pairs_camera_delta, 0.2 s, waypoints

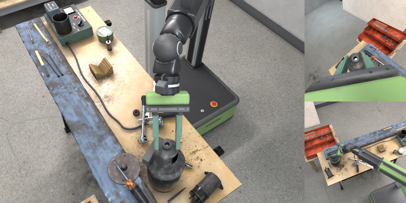R 41 116 725, 1 97 23, -100 1 -1, 46. Camera 916, 0 -59 -81

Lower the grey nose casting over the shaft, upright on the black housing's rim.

position x=+0 y=-29 z=+7 rotation rx=-3.6 ry=-0.3 rz=-0.4 grip=+33
